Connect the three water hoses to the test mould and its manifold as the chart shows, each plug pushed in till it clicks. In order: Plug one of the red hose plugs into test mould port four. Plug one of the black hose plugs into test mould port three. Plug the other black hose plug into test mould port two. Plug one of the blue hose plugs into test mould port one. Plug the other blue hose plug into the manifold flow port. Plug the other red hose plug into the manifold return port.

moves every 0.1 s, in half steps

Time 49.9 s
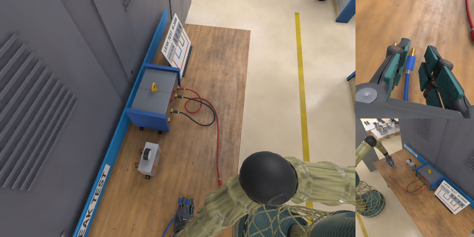C563 R497750260512571569598500483027e544613268

R504538514500502500500
R504536508
R502528504
R500520500
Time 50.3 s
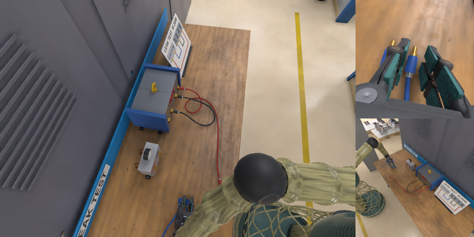C563 R498758262513571569598499482027e542618269

R500510500
R501504498499500502473
hold
hold
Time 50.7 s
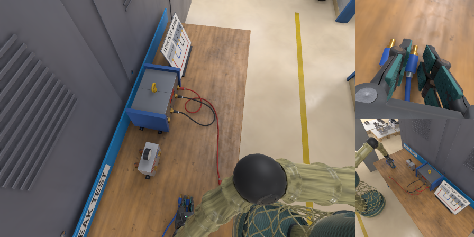C563 R498758262513572569598500482017e542619269

hold
hold
hold
R500484500
R500460500
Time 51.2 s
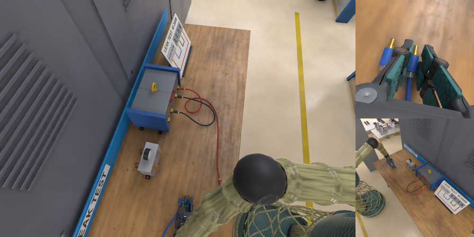C563 R498757262513572569598500482016e542618269

R501434508500494500500
R504420521500486500500
R504420552500474500500
R505430583501464498500
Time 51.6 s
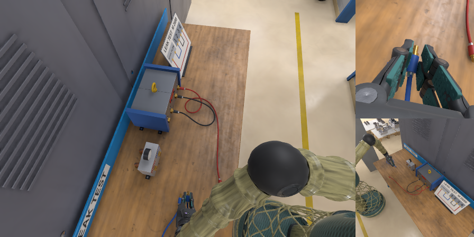C563 R498742267505572569600501493016e549603273

R506452607501458498500
R506474620500454500500
R506492623500452500500
R506502623500448500500
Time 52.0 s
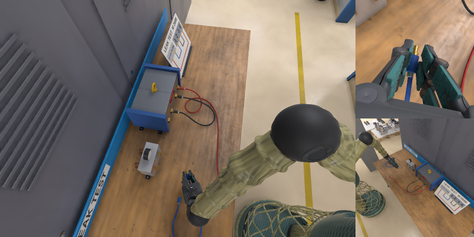C563 R499735292482572567596500526016e560590288

R508504624500446500500
R509504623500444500500
R509504623500444500500
R509504623500446500500e572500634
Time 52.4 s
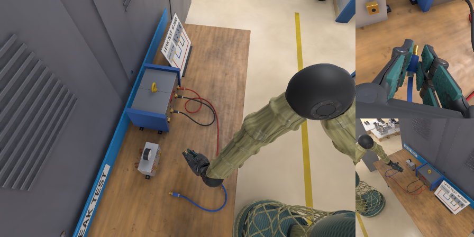C563 R501736319456572555578499563016e571586310

R509504617499448502500e581510642
R508506612499452502500e591520645
R503508615499454502500e600534644
R496510620500454503500e605548641
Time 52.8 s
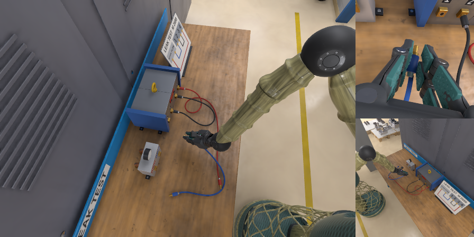C563 R502737341441572537553500584016e590589340

R484514616500460503500
R470520607500466500500
R460524581500478500500
R455522553502488501500
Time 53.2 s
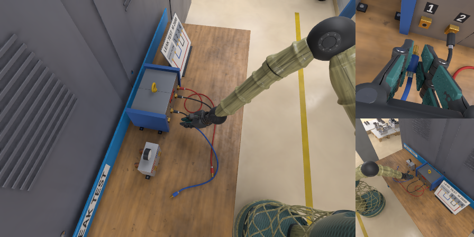C563 R497742366432571518526500596016e604602361

R458518530
R465512515
R472510506
R478506502
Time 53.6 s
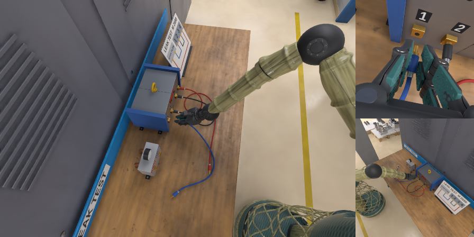C563 R489745371432571518525500597016e600608362

R486504502500500500500
hold
hold
hold
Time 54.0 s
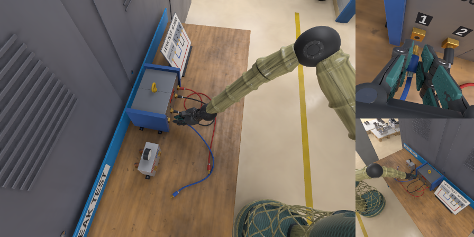C563 R487746371432571518525500597016e599609362

hold
hold
R496498499
R493498499500498500500
R492500501
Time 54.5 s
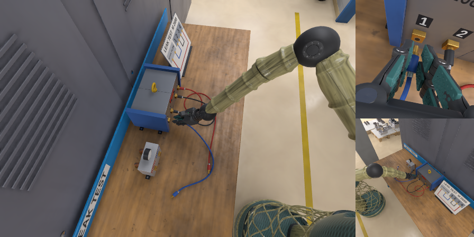C563 R486746371432571517524500597016e599609362

R492500501
R489498501
R490498500502498501500
R490498500
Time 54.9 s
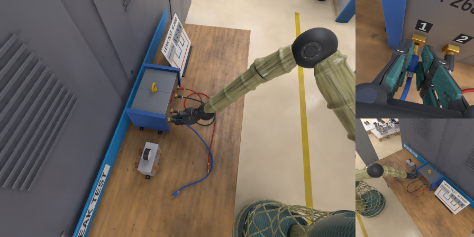C563 R484746371431571517523500597016e598610361

R492498501
R490498502
R489498501
R489498501
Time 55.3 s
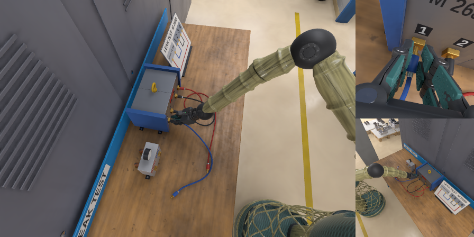C563 R483746372431571516523500597016e597610361

R488498503
R485498503499500502500
R483500505
R485498503
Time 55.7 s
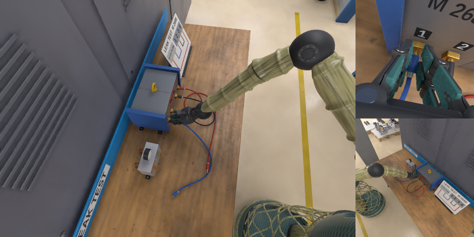C563 R481746372432572515523501597016e596611361

R481498505
R478498505
R497502500500500500500
R498500499502500504500
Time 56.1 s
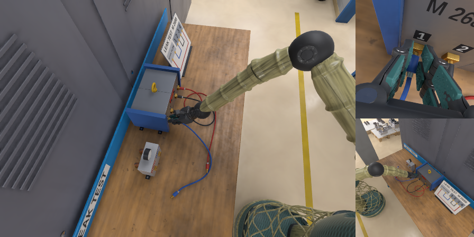C563 R480746372433572515523501597016e595610360

hold
R500500497500500500500
hold
R500500497
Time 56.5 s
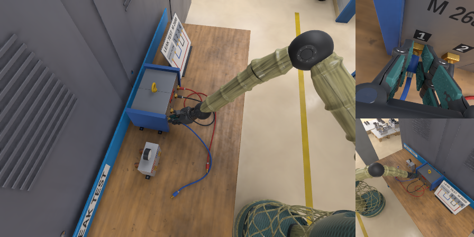C563 R480746372432571516523500597016e595611360

R501500498
R496498499
R490498500502500501500
R489498501
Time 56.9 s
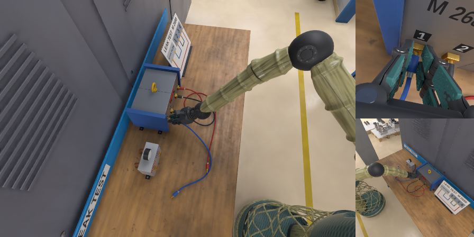C563 R480746372432571516523500597016e595611360

R489498501
hold
hold
hold
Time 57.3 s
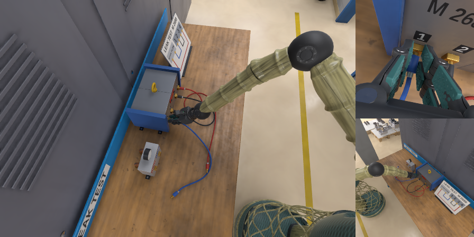C563 R480746372432572516523500597016e594611359

R488498503
R485498503
hold
hold
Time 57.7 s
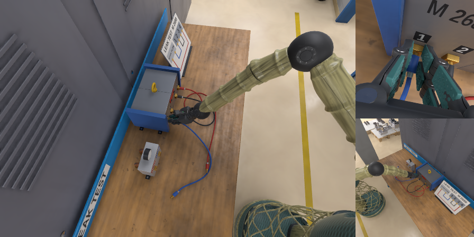C563 R480746372433572516523500597016e593610359

R494498501
R504498498
hold
R503500497499498502510
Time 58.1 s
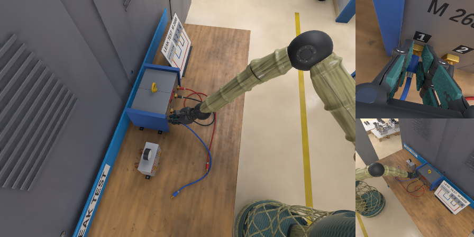C563 R480746372431571517524500597016e595611360

R500498497500498500509
R500498500500500500500
hold
hold
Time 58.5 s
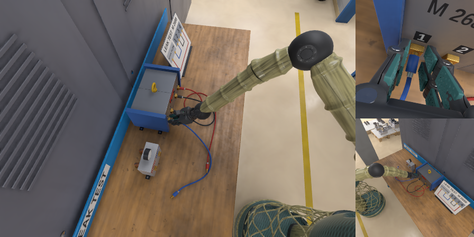C563 R480746372431571516523500597026e595611361

hold
R498500499
hold
hold
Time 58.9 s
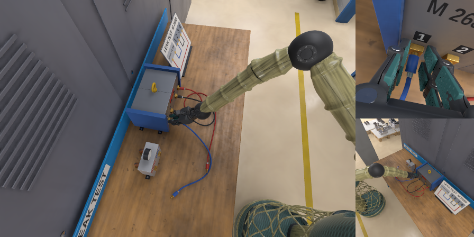C563 R480746372431571516523500597026e595612361

hold
R514484496
R526470487500498500500
R537454470500492500500
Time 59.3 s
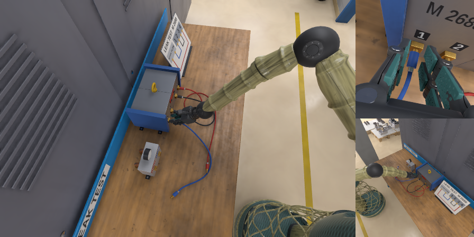C563 R484742371431571515522500598026e598608361

R543448450500486500503
R535452418500478500500
R522466389500470497509e525468494
R508482375500464497500e505484494
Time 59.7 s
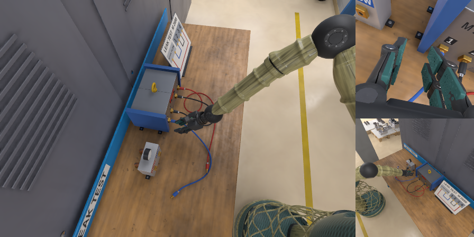C563 R490733352430571503504500600037e607600361

R497492369498460499507e496502499
R494500367498458499500
R493502368498456499507
R490500369500456500500
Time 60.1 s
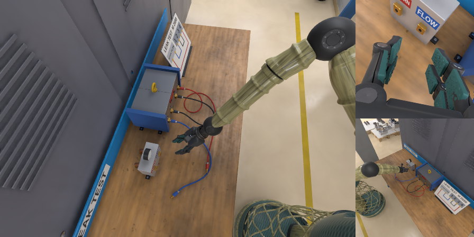C563 R489732324433572482473500596051e604601361

R490502366500456500504
R491504367498458499500
R493506368498460499500
R493512371498464499500
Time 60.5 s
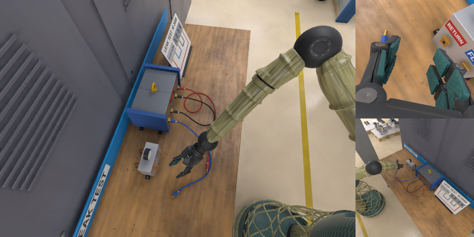C563 R487733296441572463446499584055e596605358

R492524376498468499500
R493542397498476499500
R496554428500486500500
R499552463
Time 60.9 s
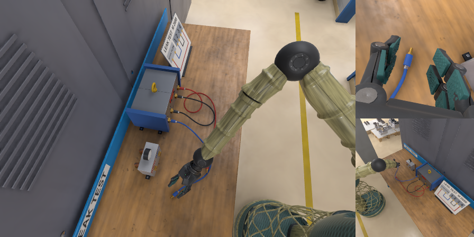C563 R486742276448573455434499575055e584613352

R498540486499498502500
R500524497
hold
hold
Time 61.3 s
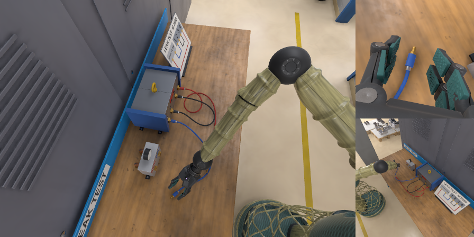C563 R486747276448572455434500575055e581619353

hold
R497506495500500500484
R493514492498502499471
R488524490498506499500
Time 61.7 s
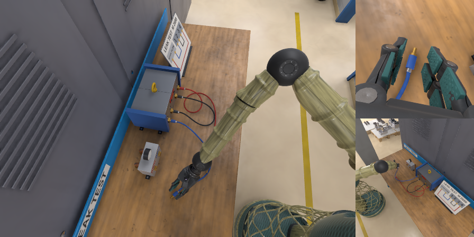C563 R485749275448572455435500576027e580620353

R484532487500508500500
R486536489e473522483
R492534491500502500500
R498528496
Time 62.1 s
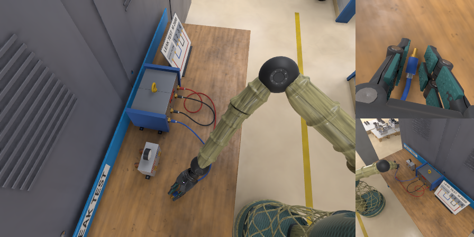C563 R482756273446572456437501578026e575625350

R500520500
R500510500
hold
hold
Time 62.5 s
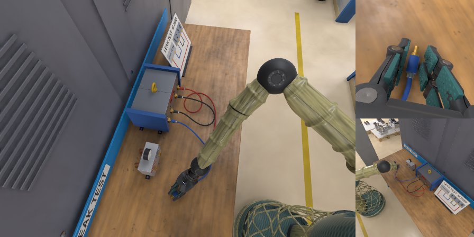C563 R482758273446572457438500578027e574627350

R500502500500500500473
hold
hold
hold
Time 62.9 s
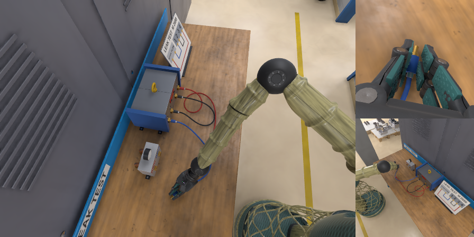C563 R482758273446572457438500578016e574627350

hold
hold
R506484502
R514466508
R522444515
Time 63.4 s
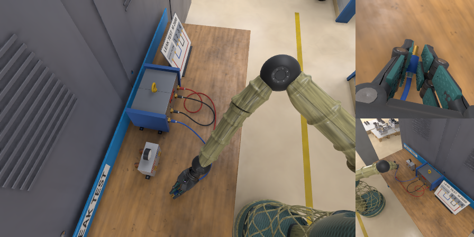C563 R484753274446572457438500578016e576624351

R529426521
R534410528
R537400530
R540396530500512500500
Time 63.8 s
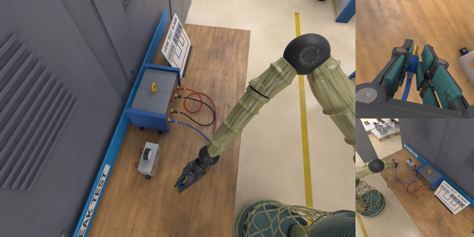C563 R491736279446572457438500578016e589608354

R538396533500526500500
R531400541501542498500
R523408554501554498500e546364414
R500430577501564498500e523384401
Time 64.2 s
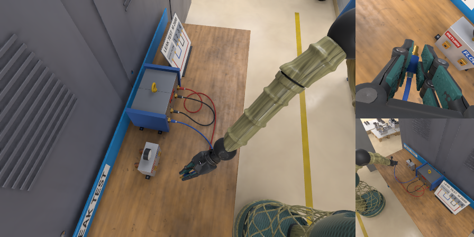C563 R498713291434571477468501595016e602583344

R478462595501568498500e490418397
R457500601503566500500e455456402
R447530598503560500500e428490414
R450562578503548500500e413528445
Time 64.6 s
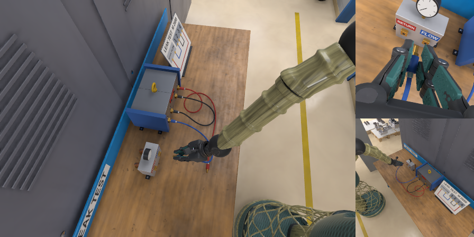C563 R489715312431572508512501599016e596573326

R462586554503534503500e414558480
R472602531503518503500e421578509
R476602514e437586527
R477586507e450578527
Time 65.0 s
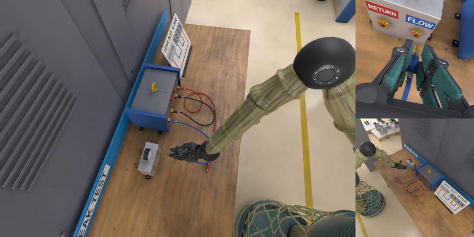C563 R484733318432572516523500597016e580588327

R476566504e462564518
R475546503e471546510
R475530506e476534504
R478516505e484520500
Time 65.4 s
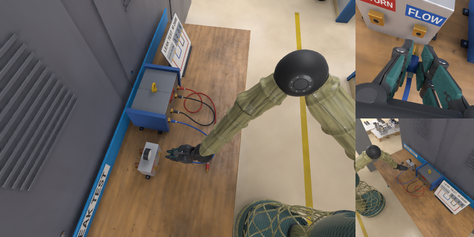C563 R477745319432572516523500597016e573598329

R482508503e490514497
R490504500
hold
hold
hold
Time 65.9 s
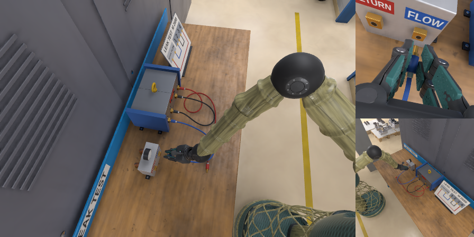C563 R476746319432571516523500597016e571600329

R500500500
hold
R499500502
hold
R500500500
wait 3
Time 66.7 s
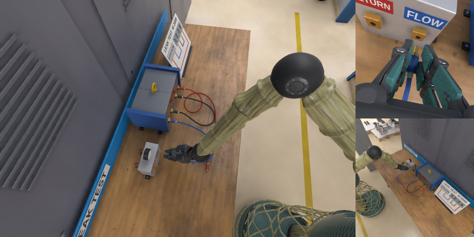C563 R475746320432571516523500597016e571600329

R496500499
R492500501
R489498501
R489498501
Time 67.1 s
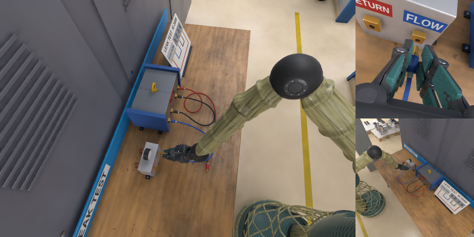C563 R474746320432572516523500597016e571601328

R489498501
R489498501
R489498501
R492498501
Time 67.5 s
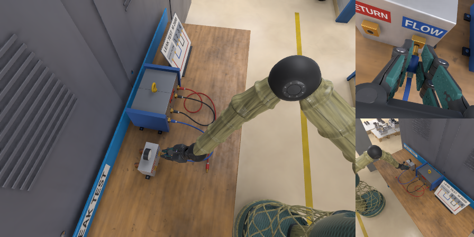C563 R471746320432572516523500597016e570601327

R490498502
R490498502499502502500
R488498503
R486500502
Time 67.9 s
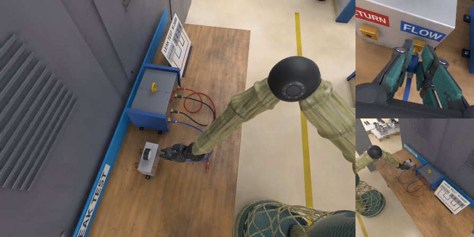C563 R470746321432572516524501597016e569602327

R485500503502500501500
R485500503
R483500505
R481500505
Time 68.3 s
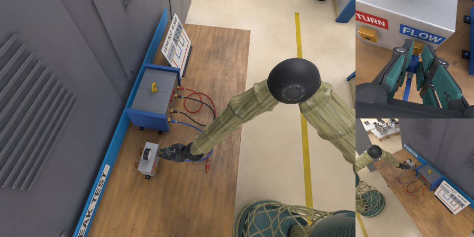C563 R469746321433572516524500597016e568602326

R478500505
R475500506
R498500499500500500500
R500500500500500503500
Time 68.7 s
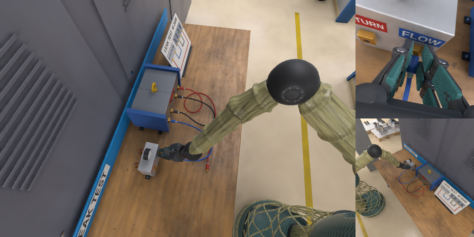C563 R467745321433573516524500597016e568601324

hold
hold
hold
hold
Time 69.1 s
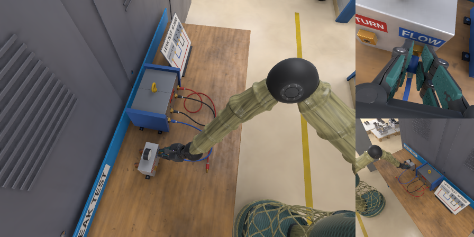C563 R468746321432572516524501597016e568602326

R492500501502500501500
R488500503
R485500503
hold
